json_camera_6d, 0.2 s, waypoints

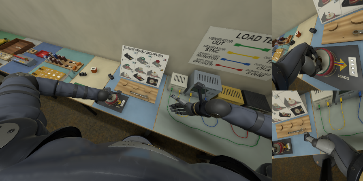R 196 109 531, -81 32 49, 49 -7 87, 30, tips 86 61 87, 21 106 124, 4 107 125, -13 107 121, -29 103 103. L -215 52 763, -2 56 83, 23 81 -54, 3, tips 19 -33 107, 19 -57 108, 7 -44 68, -9 -40 60, -21 -40 54. Base. Head 10 58. Camera 734, 0 -54 -84
{"right": {"position": [0.196, 0.109, 0.531], "rotation": [-0.309, -0.945, 0.104, 0.493, -0.065, 0.868], "gripper": 0.030, "thumb": [0.086, 0.061, 0.087], "index": [0.021, 0.106, 0.124], "middle": [0.004, 0.107, 0.125], "ring": [-0.013, 0.107, 0.121], "little": [-0.029, 0.103, 0.103]}, "left": {"position": [-0.215, 0.052, 0.763], "rotation": [0.973, -0.181, 0.145, 0.231, 0.807, -0.543], "gripper": 0.003, "thumb": [0.019, -0.033, 0.107], "index": [0.019, -0.057, 0.108], "middle": [0.007, -0.044, 0.068], "ring": [-0.009, -0.040, 0.060], "little": [-0.021, -0.040, 0.054]}, "base": [0.000, 0.000, 0.000], "head": [0.169, 1.004]}

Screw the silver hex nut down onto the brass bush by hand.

{"right": {"position": [0.197, 0.109, 0.531], "rotation": [-0.309, -0.945, 0.104, 0.493, -0.065, 0.867], "gripper": 0.031, "thumb": [0.086, 0.061, 0.087], "index": [0.021, 0.106, 0.124], "middle": [0.004, 0.107, 0.125], "ring": [-0.013, 0.107, 0.121], "little": [-0.028, 0.104, 0.102]}, "left": {"position": [-0.216, 0.051, 0.764], "rotation": [0.981, 0.167, -0.098, -0.194, 0.810, -0.554], "gripper": 0.000, "thumb": [0.018, -0.039, 0.103], "index": [0.019, -0.052, 0.104], "middle": [0.006, -0.044, 0.066], "ring": [-0.009, -0.040, 0.059], "little": [-0.021, -0.040, 0.054]}, "base": [0.000, 0.000, 0.000], "head": [0.164, 0.987]}
